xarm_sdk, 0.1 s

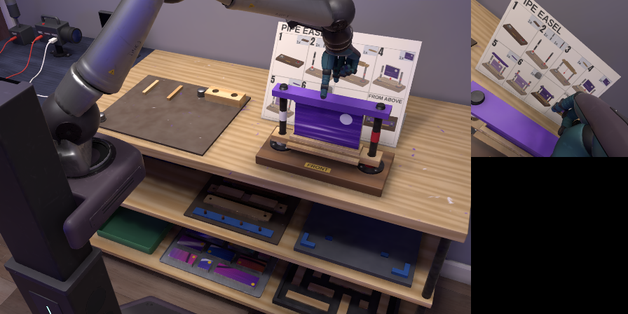R 503 -420 248, -14 1 -99, 99 -2 -14, 71, tips 15 -12 123, 16 104 124, 6 44 74, -10 40 66, -22 39 60. Base. Camera -499 -653 847, 69 35 -63, 42 -91 -4
arm.set_servo_cartesian([503.4, -419.7, 248.2, -171.7, -0.6, 88.8])
arm.set_gripper_position(627)
arm.move_thumb(15.0, -12.0, 123.1)
arm.move_index(15.7, 103.8, 124.4)
arm.move_middle(5.8, 43.8, 74.5)
arm.move_ring(-9.8, 40.1, 65.9)
arm.move_little(-21.5, 38.6, 59.9)
base.move(0.0, 0.0, 0.0)

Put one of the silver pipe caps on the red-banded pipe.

arm.set_servo_cartesian([511.3, -399.1, 254.2, -172.0, -0.3, 88.8])
arm.set_gripper_position(472)
arm.move_thumb(15.0, 1.4, 124.3)
arm.move_index(15.1, 90.6, 125.6)
arm.move_middle(5.8, 43.7, 74.1)
arm.move_ring(-9.9, 40.0, 65.8)
arm.move_little(-21.3, 38.7, 59.9)
base.move(0.0, -0.1, 0.0)
